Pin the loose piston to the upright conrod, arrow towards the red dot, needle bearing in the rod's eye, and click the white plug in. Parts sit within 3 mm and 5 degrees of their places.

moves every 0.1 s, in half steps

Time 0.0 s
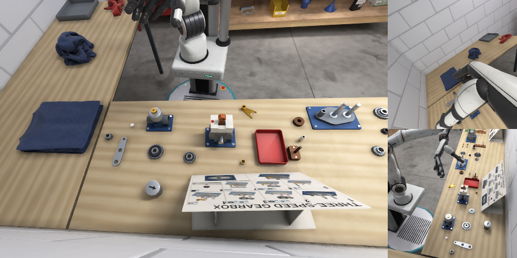C561 R472554355450552431426515565136t521485675i530648677m506649678r482650673l460647646e487539470

R498500502
Ri499500500m500497500
Ri497500500m500473498r500485502l500497502
Ri494500500m501438479r501441491l502469509
Ri493500499m502424446r502417458l509424494
Rm503446439r503431425l510414454
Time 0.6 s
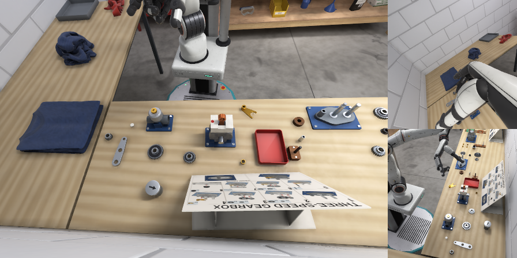C561 R472554355450552431426515565103t521484675i523646677m507573639r484573646l466587649e487539470

Rm502478458r502469435l506446436
Rl501487452
Rm500498491r501500492l499502479
Ri500501500m500499493r501500497l501502491
R505510495502498500500t500506501i500496500m500500495
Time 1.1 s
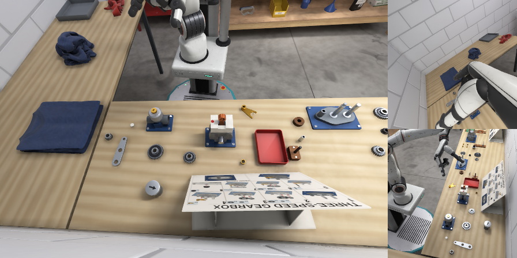C561 R472555355450552431425515565097t521485675i522643678m509561606r486557595l469556586e487539470

R516528486508494501500t500511501i500490500
R526542480513486504500t500513501i500488500
R530550475520480503500t500513500i500489500
R535556473524474504500t499512500i499488500
R537558470526472504500t499512500i499488500
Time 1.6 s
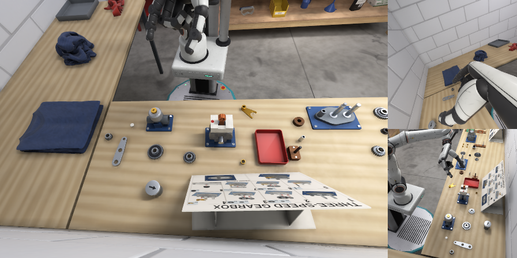C561 R481568348459562433415502553067t521505677i521624678m509562605r486557594l470556585e488539467

R540562468526472502500t500513500i500489500
R542564464526472502500t500512500i500489495
R545568463526472502500t501510499i500488488
R547570461526472502500t500509494i501488481
R549572461526472502500t500510486i502489484
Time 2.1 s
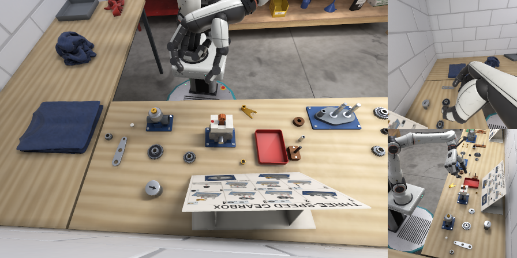C561 R495588338473577442405488529038t522523673i522603662m509562605r486557594l470556585e493539460

R549574459524472500500t501508484i503490491
R551578458524470500500t500503492i501497497
R551576458524470500500t501505491i500497499
R551576458524470500500t502510494i500498500
R549578457524472500500t500502500i500496499m500500499r500500499
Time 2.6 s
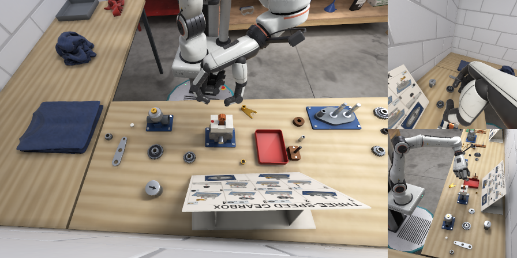C561 R510610327484589457402482499022t523535656i524595656m509562605r486557594l470556584e500542448

R550580455522470500500t500507500i502490496m500500496r500501496l500500497
R550580455522470500500t500500498i500499500m500500501r499500500l500499500
R549580457523470498500m500500502l500500501
R547580459521470497500t501499498
R543578460521470497500t501502500r500500501
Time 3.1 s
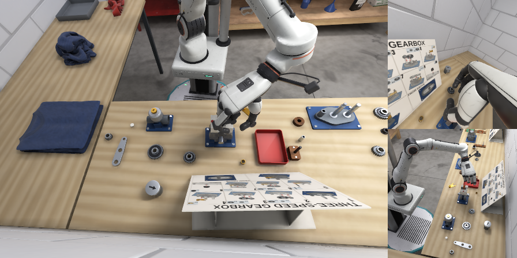C561 R524634316493597476406485470020t524536655i524594656m509562605r485557593l469556585e508549434

R543578462523468496500i500501500
R538574466521468495500
R531570471519468495500
R524558478517472495500
R515546484515476496500
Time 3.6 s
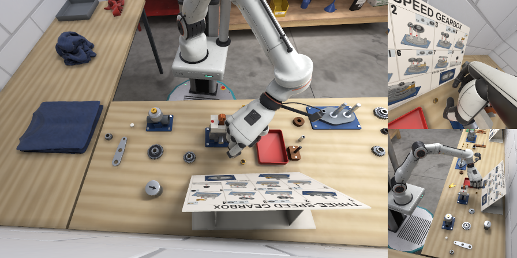C561 R534654309499600495418497443018t524539655i524595656m509562606r486557594l469556585e513557422

R510534489511482498500
R505526495507490497500
R500516498502496498500
R498506500
R500500502
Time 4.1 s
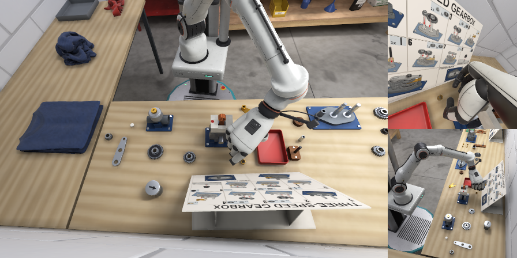C561 R535659307500600500422500438018t524539655i524595656m509562606r486557594l469556585e514559418

hold
R498498502
hold
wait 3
R497496504
hold
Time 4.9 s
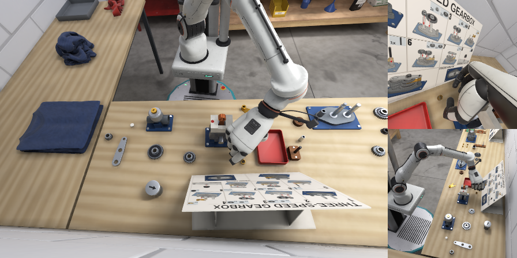C561 R535659308500600500422500438018t524539655i524595656m509562605r486557594l469556585e514559419

hold
hold
R500520500
R500542498
R500562498
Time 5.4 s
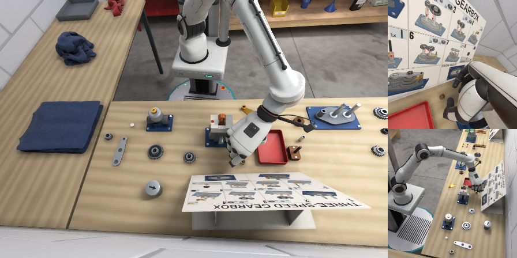C561 R535666307500600500422500438018t524539655i524595656m509562605r486557594l469556585e514561417

R501564496
R500556498
R500542498
R500528500
R500520502
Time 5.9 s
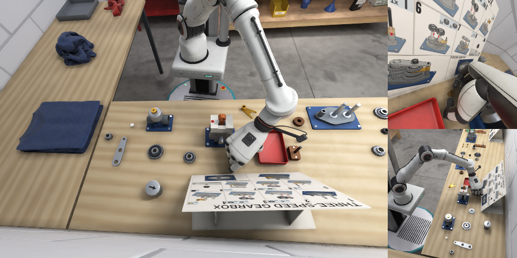C561 R536679306500600500422500438018t524539655i524595656m509562606r486557594l469556585e517566412

R499516504
R498514502
R498508502
hold
hold
R498490502t500502499i500498500m500500498r500500499l501500499
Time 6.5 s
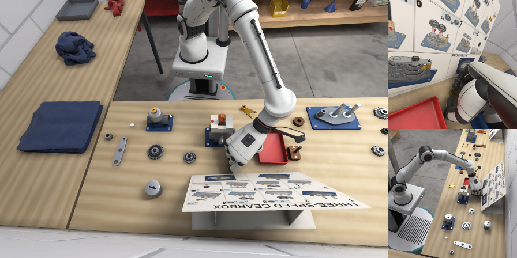C561 R536680306500600499422500438018t524539655i524594655m509562605r486557594l469556585e517567412

R498476502t500505498i500496499m500499495r500500496l501500496
R498476500t499500500i500500501m500500501r500500501l501500500
Rt500498501m500500502r500500502
R498494502l500500502
hold
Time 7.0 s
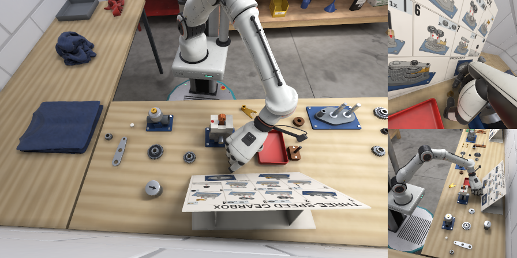C561 R535677306500600500422500438017t524539655i524594657m509561605r486557594l470556584e517566412

hold
hold
R499500504t500505500i500497500
R497500504t500507500i500495500
Ri500495500
Ri500494500
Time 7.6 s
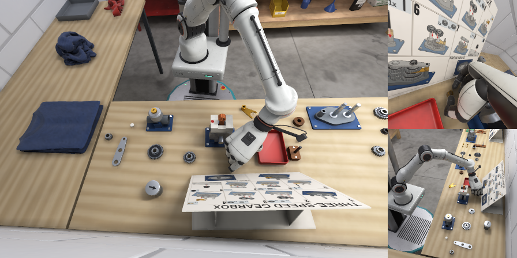C561 R535677306500600500422500438010t524545655i525590657m509561605r486557594l470556585e516565413

Ri501494500
Rt500501500i501494500
Rt500502500i501494500
Rt500503500i500494500
Rt500504500i500494500
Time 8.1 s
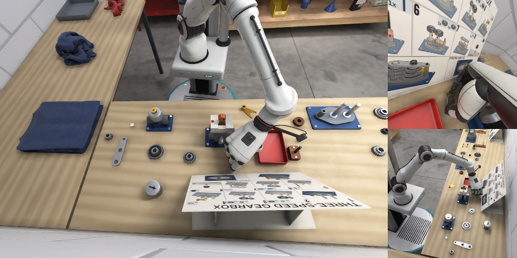C561 R535677306500600500422500438003t524547655i526582657m509561605r486557594l470556585e516565413

Rt500504500i500494500
Rt501501499i501497498
Rt501504497i501495496m500501498r500501497l501500498
Rt501508495i502492494m500500495r500500496l501500496
Rt501509495r500500496l501501496
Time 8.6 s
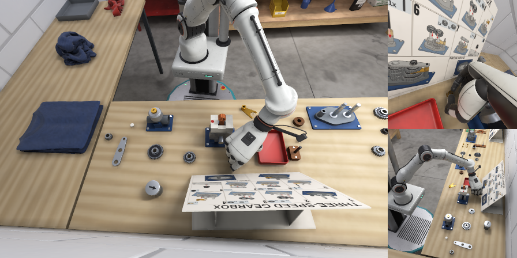C561 R535677306500600500422500438001t524548655i526579657m509562601r486557591l470556582e516565413

R500494502t501511496i502491496m500500495r500500496l501501496
R497472504497500495500m500500496r500500496l501501496
R497448504493500491500m500500496r500501496
R493438503491500480500m500500496r500501496l500501497
R491444505493502470500m500500496r500501496l500501497
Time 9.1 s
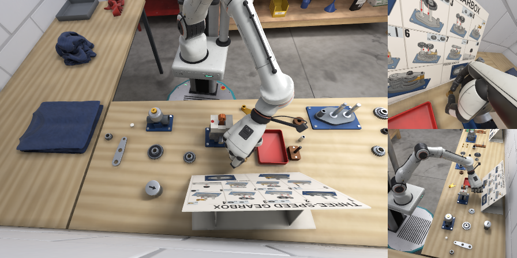C561 R535667306511599495422505438001t524549655i527580658m509562595r486558585l470558576e512559418

R489446504492504464500m500500496r500501496l500501497
R489446504490506464500m500501496r500501497l500501497
R489446504487506466500
R491446505485506465500m500502498r499502498l500501498
R491446507485506465500
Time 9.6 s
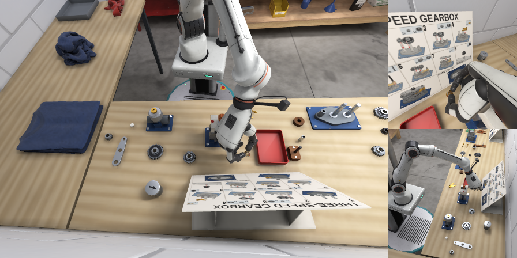C561 R535653306542589482424524440002t524549655i527580658m509563590r486559580l469559572e501549430

R489444506483508465500
R491444507483508467500t502510495m500500499r500502499
R493446507481508469500
R491446507480510470500
R492446509480510470500
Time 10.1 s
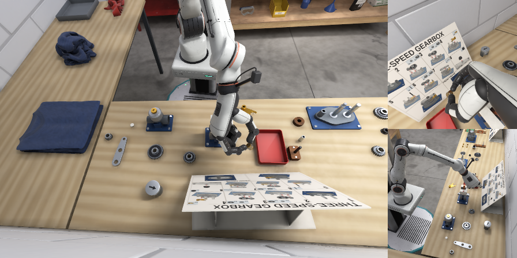C561 R534637306564568464428536441002t524549655i527580658m509564589r486561579l469559572e494543443

R492446509480510470500
R494446511479512470500
R492448511478514472500
R494450511478514474500
R496450513476512474500
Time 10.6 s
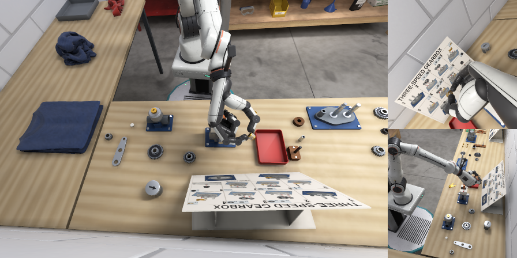C561 R533621308573540444431542441002t524549655i527580658m509564589r486561579l469559572e490540455

R497452516476514474500
R497456516476516476500
R497458518477518478500
R494460521478520476500
R494464525475520478500
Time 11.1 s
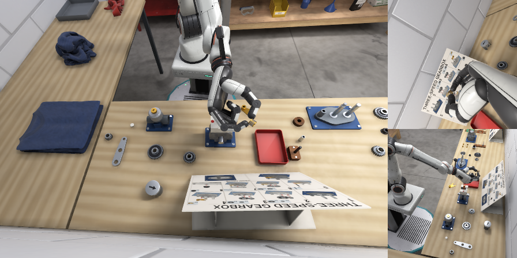C561 R531608312568510427431544442002t524549655i527580658m509564589r486561579l469559572e489539464

R493472529477522480500
R495476534477524480500
R494486539478528484500
R493498543480530489500
R490510551483532493500
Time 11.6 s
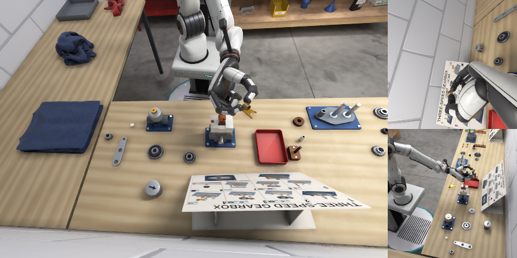C561 R528603321547486413423543452002t524549655i527580658m509564589r486561579l469559572e489539466

R489520555486534500500t503510495
R489530555489534506500
R489538553494534513500
R490542549497532518500
R493542545498530522500
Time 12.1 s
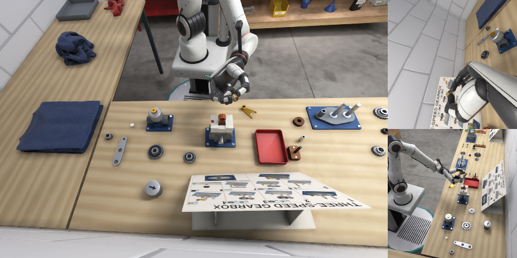C561 R523612336520486403408530477002t525549655i527580658m509564589r486561579l469559572e496540459

R492540537500528524500
R493540531500526524500
R494540527502524527500
R494540525504522527500
R489548529506520527500
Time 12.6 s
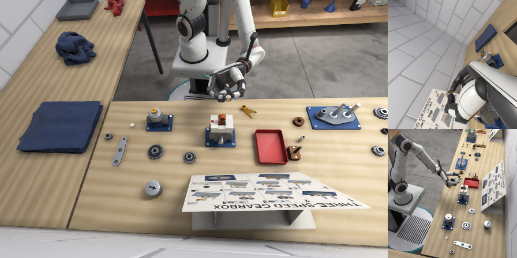C561 R520624345500492400400505500002t525549655i527580658m509564589r486561579l469559572e511545447

R485560530510514528500
R483568517510508524500
R481564503510506516500
R486544488507506507500
R493520481502506498500
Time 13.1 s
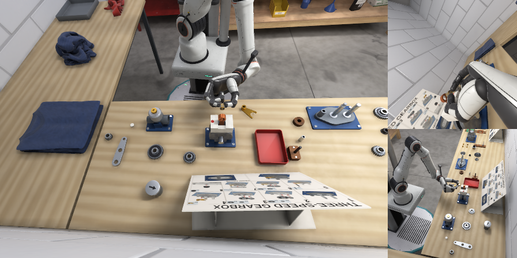C561 R515639346493500400401489507002t525549655i527580658m509564589r486561579l469559572e523553436

R498506486
R499502496
R498500500500500500500
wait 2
R500498502
R500498500
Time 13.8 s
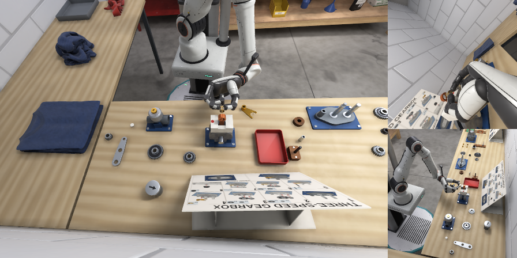C561 R515640345492500400401490508002t525549655i527580658m509564589r486561579l469559572e524554434

R497500493
R496500485
R496500485
R498498489
R497498493
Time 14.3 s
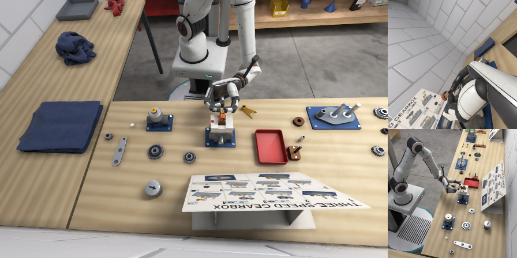C561 R515640342492499400401489508002t525549655i527580658m509564589r486561579l469559572e523555433

R499498496
hold
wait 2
R498500500
hold
R498500498
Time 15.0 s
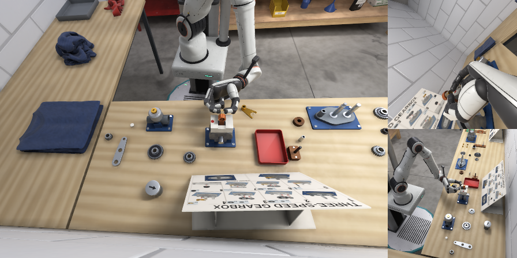C561 R515640341492500400401490508002t525549655i527580658m509564589r486561579l469559572e523555432

R499498496
R497498493
R497498493
R499498496
hold
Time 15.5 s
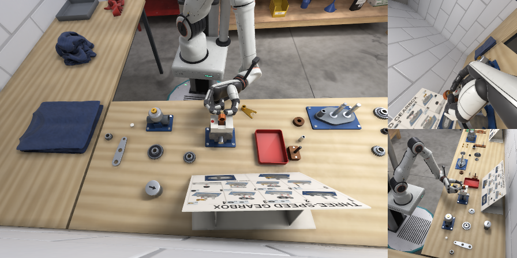C561 R515640339492499400401490508002t525549655i527580658m509564589r486561579l469559572e523555432

hold
R499500496
R497500493
R497498493
R499498496
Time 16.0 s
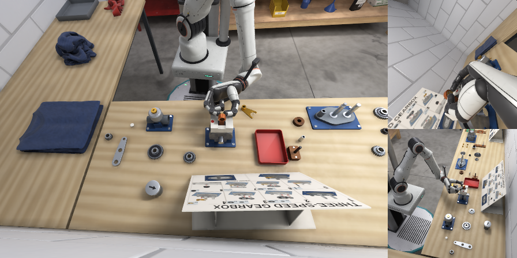C561 R515640337492499400401490508002t525549655i527580658m509564589r486561579l469559572e523556431

hold
hold
hold
Rt500505498i500495497
Rt500500499i500499500
Rt500499500i500501500
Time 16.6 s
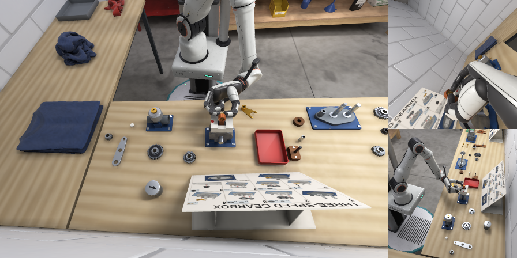C561 R515640337492500400401490508002t525548655i526580658m509564589r486561579l469559572e523556431

Rt500498500i500502500
Rt500497500i500503500
R498498500i499506499m500499506r500498505l501498505
Rt499499500m500499508l500498505
Rt499501500m500501510r500497509l501497508
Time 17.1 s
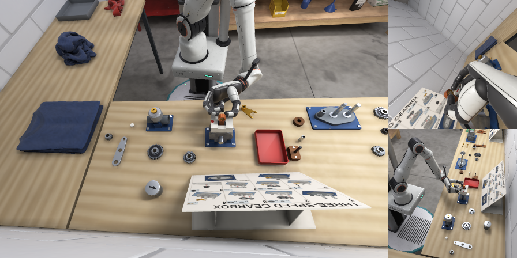C561 R515640337492500400401490508007t525546654i526586657m509563594r486559583l469558576e523556431

Rm500500509r500499506l500499505
Rm500499507r500500505l500500504
R499500504t500501500m500499505r500500503l501500502
R499500508i500499500r500500503l501500502
R498498510m500500502l501500502
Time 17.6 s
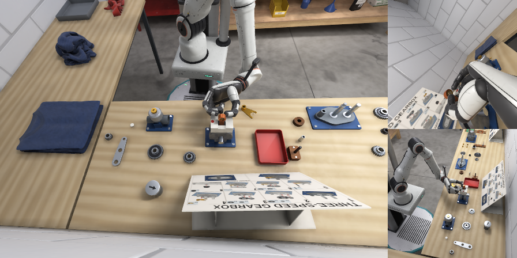C561 R515640338492500400401490508006t524547655i525587657m509562604r486558591l470556582e523556431

R498498510r500499502l500500502
Rl500499502
R497498504r500499501
hold
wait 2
Rt500505500i500495500
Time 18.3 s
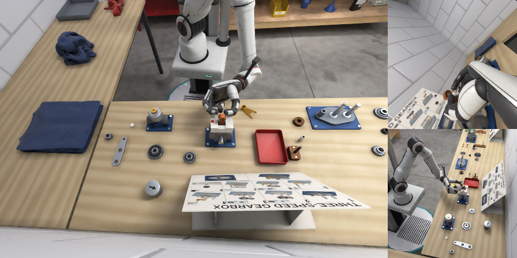C561 R515640339492500400401490508005t524547655i525586657m509562605r486557593l469555585e523555432

hold
Ri501495500
Rt500503500i501494500
Rt500503500
Rt500503500i500494500
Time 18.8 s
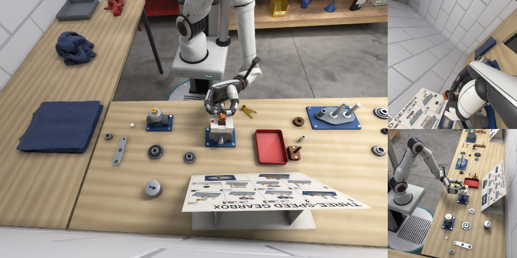C561 R515640339492500400401490508000t525554655i526577657m509562605r486557593l469555585e523555432

Rt500504500
Rt500504500
R498498498t500504500
R497496491t500501499i501497498
R498494488t500501499i501496498m500500496r500500497l501501497
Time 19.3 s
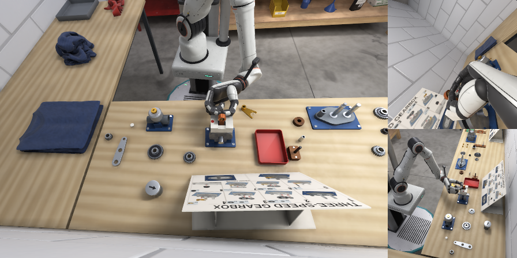C561 R515639338492500400401489508000t524557655i527575657m509562605r486557593l469555585e523555431

R500496490m500499495r500500496l501501496
R499498496t500502499r500500496
R499498496m500500496r500501496l500501497
Rt501505497i501495497
R501498496t501508496i501492496m500500496r499501496l500501497
Rt501509496m500500496r499501496l501501497
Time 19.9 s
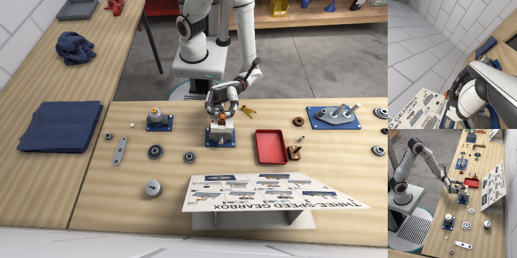C561 R515639337492499400401490508000t525557654i527573656m509562598r486558587l469557579e523555431

Rm500500496r500501496l501501497
R500498502m500500496r500501496l500501497
R500498510m500500496r500501496l500501497
R500498522m500501497l500501497
R500498536m500501497r499502498
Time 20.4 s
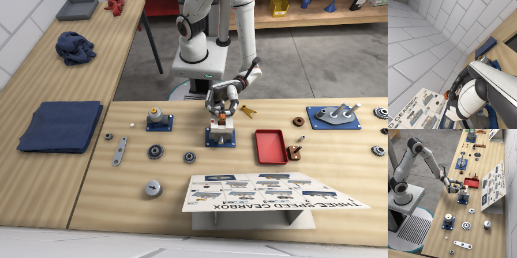C561 R515639339492500400401490508000t524557654i527573656m510562591r486559581l469559573e523555432

R500500540t501506497i501494497m500501497r499502498l500501498
R500498536t500501499i500499499m500501497r500501497l500501497
R500498526t500500499i500500499m500501501r500501500l500499501
Rt500500499m499500504r500499504l501498503
Rm499499506r500499505l501498505
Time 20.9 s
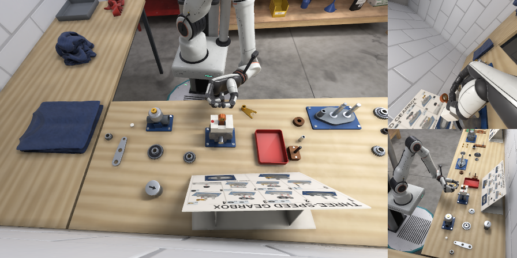C561 R515639347492500400401490508000t524556654i527574656m509563590r486561580l468559573e523553436

Rm500499505r500499504l501499504
Rm500500504r500499503l501499503
Ri500499500
hold
Rt500496505i500504504m500498506
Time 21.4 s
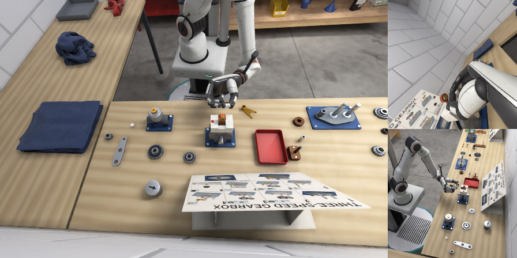C561 R515639346492500400401490508000t524556654i526575657m509562596r486559585l469557577e523554435

Rt499482517i497529520m498502534r500500502l501500501
Rt499449524i499554524m497529566r500500503l501500502
Rt498441516i506560513m498571570
Rt499452503i506538500m500581544r500500503l500500504
Rt499475497i507520496m503555514r500500503l500499502
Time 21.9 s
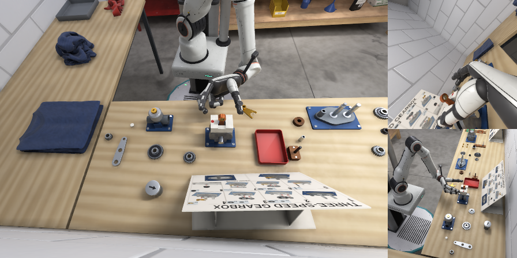C561 R515639346492500400401490508126t522491677i530642679m507635678r486559589l469557581e523554435

Rt499489498i504510498m502524501l500500502
Rm501508500r500500503l500500502
hold
R497496504t500504501i500498501m500497500r500498503l501499502
R496484512504498503500t500510502i500492501m500490500
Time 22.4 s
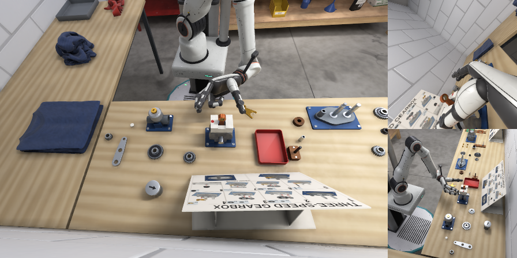C561 R515639347492500400401489508136t521487676i533647678m509646678r486558593l470556584e523553436

R493468521512496504500t500515501i500488501m500489500l501499501
R487458520521494509500t500513500i500488500m500489500
R482456511528492513500t500510500i500490500m500489500
R478458498530490515500t500510500i500489500m500488500
R473458492530490515500t500513500i500489500m500488500
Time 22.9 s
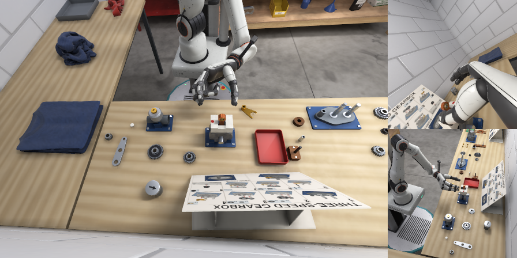C561 R511629349498522403403478497099t522507677i533627678m508627678r486557594l470555585e505542452

R466460484532490515500t500511500i500490500m500488500
R461460475534492516500t500510500i500489500m500489500
R459464467532492515500t500501500i500499500m500499500r500500499
R457468463532490515500t500506499i500497499m500497499r500501497l500500498
R454470456532490515500t500501500i500497500m501498500r499500500l500500501
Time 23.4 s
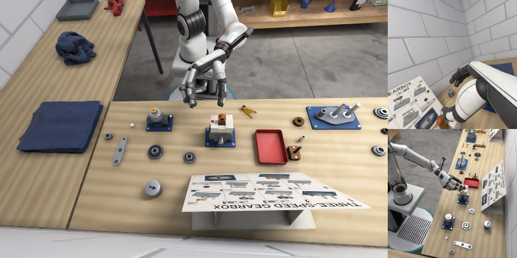C561 R501621341502552414408467479077t522519676i533617678m508617678r486557592l470555584e486539472

R451472450532492515500t500502500i500497500m500497500l501500500
R448478445532492515500t500508500i500494500m500494500r500500498l500501498
R445482440532490515500t500501500i500499500m500499500r500500501l501500500
R445490436532490515500t500499500r500500501l500500501
R446496434530492515500r500500502
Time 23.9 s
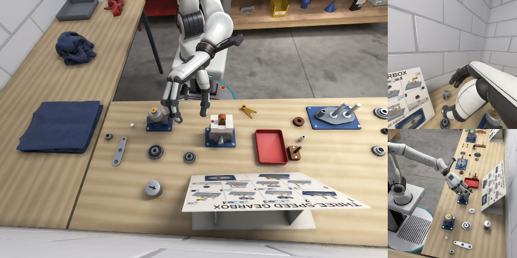C561 R487618326500576435416464459072t521520677i533613678m509613678r486557594l470556584e485539475

R444502432530492515500m500501500
R444508432530492515500t500499500
R444514430530492517500
R445518428530492517500
R445524426532492515500
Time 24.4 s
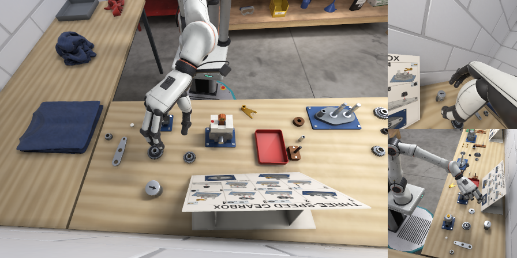C561 R472623309492592461426468441073t521519677i533614678m509614678r486557594l470556585e489540456

R449530429530492515500
R450534431530492517500
R454538434530492517500
R459540439530492515500
R459544443530492515500
